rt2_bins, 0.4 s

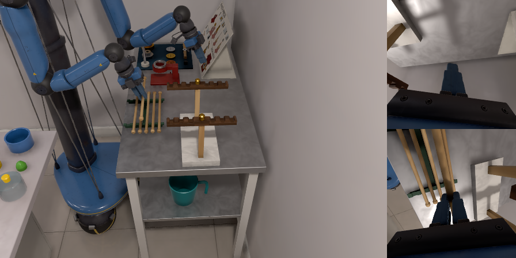R 404 -12 162, 34 20 -92, 79 47 39, 11. L 542 290 216, 45 5 -89, -10 100 0, 0. Base. Camera 1102 -927 989, -33 67 -67, 89 45 1

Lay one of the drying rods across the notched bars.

0 175 120 182 130 121 129 255 128 128 128 128 128 128 255 128 128 128
